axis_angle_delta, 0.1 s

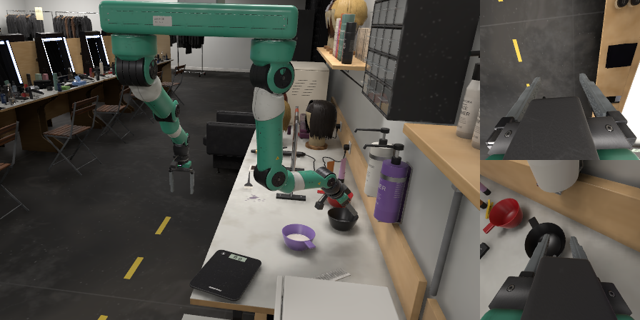R 277 -517 115, 51 -51 -70, -83 -50 -23, 42. L 420 200 60, 0 0 -100, 0 -100 0, 80. Base. Camera -1072 -260 782, 93 12 -35, 14 -99 3

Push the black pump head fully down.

right position: -0.4 0.6 7.6; rotation: -0.96 -0.28 -0.08 12.5
left position: 0.0 0.0 0.0; rotation: -0.65 -0.75 -0.10 0.1
base: 0.0 0.0 0.0
